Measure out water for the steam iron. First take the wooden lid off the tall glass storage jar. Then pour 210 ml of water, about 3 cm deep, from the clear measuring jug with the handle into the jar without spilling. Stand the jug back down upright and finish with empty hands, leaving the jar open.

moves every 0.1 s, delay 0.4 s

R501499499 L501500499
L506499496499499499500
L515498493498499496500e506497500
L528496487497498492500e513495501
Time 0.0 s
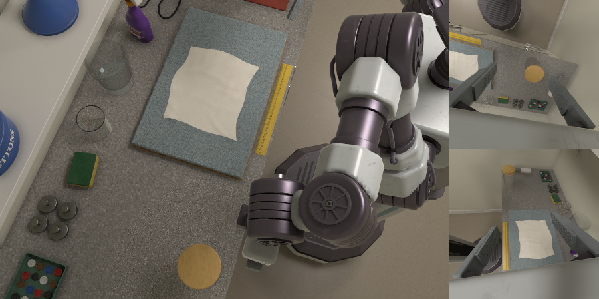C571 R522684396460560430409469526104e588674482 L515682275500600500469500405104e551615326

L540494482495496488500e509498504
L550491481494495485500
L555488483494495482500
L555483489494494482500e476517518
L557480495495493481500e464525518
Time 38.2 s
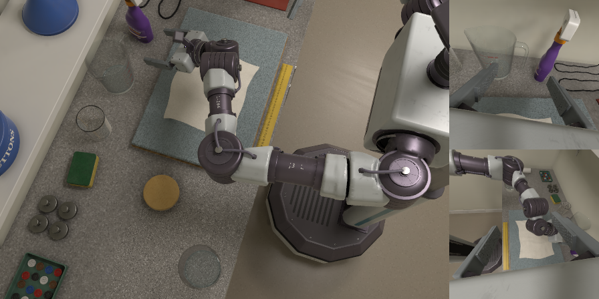C571 R522684396460560430408469526104e588674482 L450747412418541539545505589104e499708318

hold
hold
hold
hold
hold
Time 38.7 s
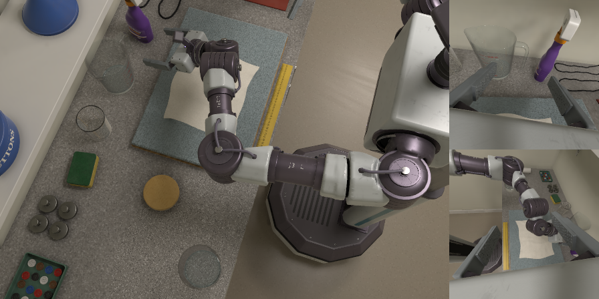C571 R522684396460560430409469526104e588674482 L450747412418541539545505589104e499708318

hold
L501499499
hold
hold
hold
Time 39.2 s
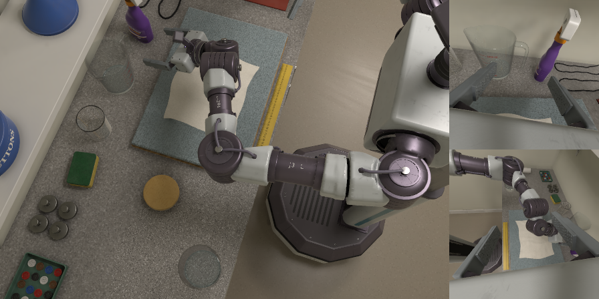C571 R522684396460560430409469526104e588674482 L450747413418541539545505589104e499708318

hold
hold
hold
hold
hold
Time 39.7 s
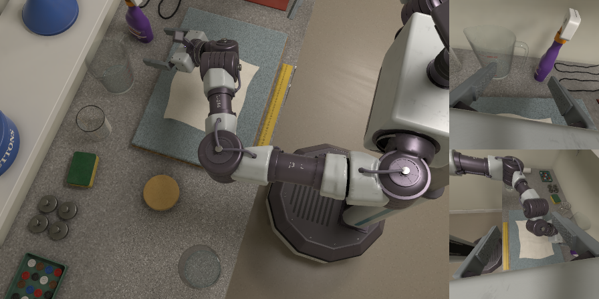C571 R522684396460560430409469526104e588674482 L450747413418541539545505589104e499708318

hold
hold
hold
hold
hold
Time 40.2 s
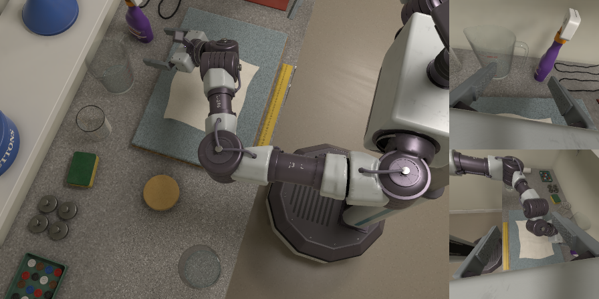C571 R522684396460560430409469526104e588674482 L450747413418541539545505589104e499708318

done
